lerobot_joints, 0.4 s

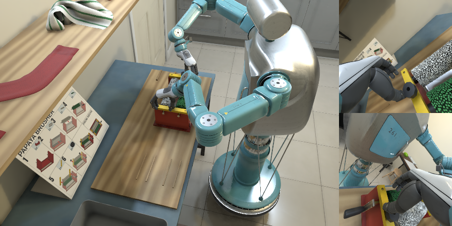R joints -63 141 57 102 150 -59 -92, 391 -119 165, -6 10 -99, -57 82 12, 49, tips 18 12 125, 22 76 125, 4 76 125. L joints 93 41 -92 122 42 -79 81, 508 122 164, 11 -1 -99, -99 9 -11, 48, tips 12 -13 124, 21 -76 126, 4 -76 125. Torso joints 300. Base. Camera 366 1063 1086, 8 -70 -71, -100 -10 -2
{"right_j1.pos": -62.7, "right_j2.pos": 140.6, "right_j3.pos": 56.6, "right_j4.pos": 101.9, "right_j5.pos": 150.3, "right_j6.pos": -59.4, "right_j7.pos": -92.1, "right_grip.pos": 51, "right_thumb_x.pos": 18.1, "right_thumb_y.pos": 12.1, "right_thumb_z.pos": 124.7, "right_index_x.pos": 21.5, "right_index_y.pos": 75.7, "right_index_z.pos": 125.0, "right_middle_x.pos": 4.2, "right_middle_y.pos": 76.1, "right_middle_z.pos": 125.5, "left_j1.pos": 93.1, "left_j2.pos": 41.2, "left_j3.pos": -91.6, "left_j4.pos": 121.8, "left_j5.pos": 42.0, "left_j6.pos": -78.8, "left_j7.pos": 80.9, "left_grip.pos": 50, "left_thumb_x.pos": 12.5, "left_thumb_y.pos": -12.8, "left_thumb_z.pos": 124.4, "left_index_x.pos": 21.3, "left_index_y.pos": -76.2, "left_index_z.pos": 125.7, "left_middle_x.pos": 3.6, "left_middle_y.pos": -75.8, "left_middle_z.pos": 125.1, "t1.pos": 299.7, "forward.pos": 0.0, "left.pos": 0.0, "turn_left.pos": 0.0}

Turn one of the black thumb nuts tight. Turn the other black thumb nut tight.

{"right_j1.pos": -64.4, "right_j2.pos": 146.5, "right_j3.pos": 57.7, "right_j4.pos": 95.0, "right_j5.pos": 153.0, "right_j6.pos": -60.3, "right_j7.pos": -93.3, "right_grip.pos": 42, "right_thumb_x.pos": 14.2, "right_thumb_y.pos": 20.1, "right_thumb_z.pos": 123.8, "right_index_x.pos": 21.5, "right_index_y.pos": 75.8, "right_index_z.pos": 125.0, "right_middle_x.pos": 4.2, "right_middle_y.pos": 76.2, "right_middle_z.pos": 125.4, "left_j1.pos": 93.4, "left_j2.pos": 34.9, "left_j3.pos": -91.9, "left_j4.pos": 118.9, "left_j5.pos": 41.5, "left_j6.pos": -81.0, "left_j7.pos": 83.6, "left_grip.pos": 43, "left_thumb_x.pos": 16.6, "left_thumb_y.pos": -20.5, "left_thumb_z.pos": 124.3, "left_index_x.pos": 21.3, "left_index_y.pos": -76.1, "left_index_z.pos": 125.7, "left_middle_x.pos": 3.6, "left_middle_y.pos": -75.7, "left_middle_z.pos": 124.4, "t1.pos": 299.7, "forward.pos": 0.2, "left.pos": 0.2, "turn_left.pos": 0.0}
